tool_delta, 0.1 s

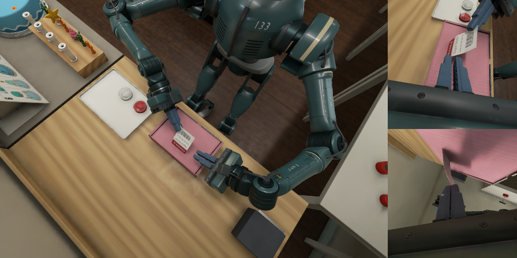R -33 555 186, 42 44 -80, 57 56 60, 0. L 35 542 88, -69 53 49, 60 3 80, 6. Base. Camera 698, 3 95 31, 100 -3 0

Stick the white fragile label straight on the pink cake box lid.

R505513502500500500501 L500500500500500500502 B500500500
